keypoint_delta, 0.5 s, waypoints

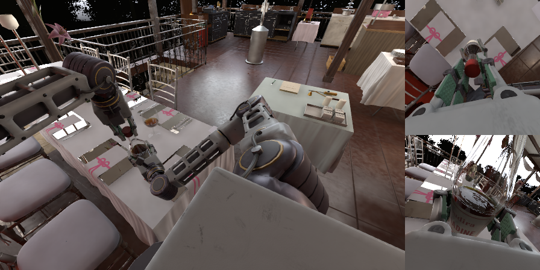R -268 526 500, -60 5 80, 79 -16 60, 68. L -255 357 436, -4 95 31, 88 -11 47, 29. Camera 681, 0 66 76, 100 0 0

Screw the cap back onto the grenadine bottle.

R500498499508498506493501495 L500499499475504488526497515
